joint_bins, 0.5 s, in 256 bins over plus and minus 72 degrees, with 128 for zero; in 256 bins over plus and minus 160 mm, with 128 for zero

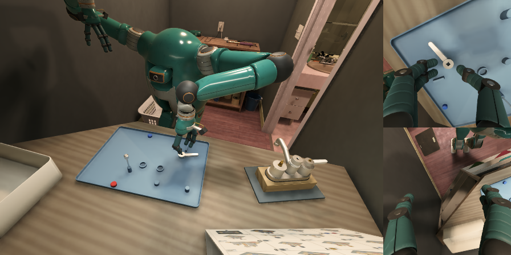R joints 113 89 -46 126 133 -111 -14, 291 -241 310, 0 1 -100, 0 100 1, 126, tips 0 -75 146, 12 74 147, -12 74 147. L joints 92 97 -80 125 -84 76 46, 384 336 62, 1 1 -100, 100 -5 1, 36, tips 0 27 145, 12 -26 146, -12 -26 147. Torso joints 448. Base. Camera 783 593 545, -67 -39 -63, -55 83 7

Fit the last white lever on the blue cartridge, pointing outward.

128 128 128 128 128 128 128 255 128 128 128 128 128 128 128 128 128 128 128 128 128 128 128 128 169 128 153 131 128 103 131 128 107 131 128 128 128 128
